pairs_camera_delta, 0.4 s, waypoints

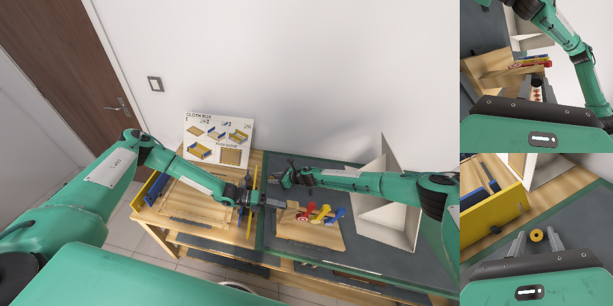R 236 138 849, -60 15 78, 61 -54 58, 46. L 197 200 584, 98 17 -14, -4 -48 -88, 22. Base. Camera 719, 0 -73 -69

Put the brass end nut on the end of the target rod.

R: position x=+0 y=-4 z=-4 rotation rx=+0.3 ry=+0.1 rz=+0.2 grip=-46 | L: position x=+0 y=+0 z=-1 rotation rx=+0.0 ry=+0.2 rz=-0.2 grip=-22 | base forward=+0 left=+0 turn_left=+0.0
